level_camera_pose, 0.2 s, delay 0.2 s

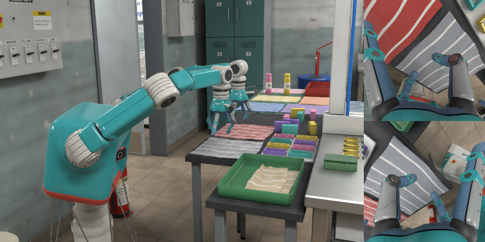R 137 398 1457, -1 100 0, -92 -1 40, 41, tips 0 -27 123, 94 0 111, 0 27 123, -96 0 108. L 229 398 1657, 0 100 0, 91 0 -41, 41, tips 0 27 123, 96 0 109, 0 -27 123, -96 0 109. Base. Camera 509, -1 24 97, 100 3 0
R534599614499600500408499540041t500500500i500500500m500500500r500500500 L557600664500600500591500459041t500500500i500500500m500500500r500500500 B500500500

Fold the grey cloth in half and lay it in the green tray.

R535608615499600500408499540041i502500498 L558608664500600500591500459041t500499500 B498500502
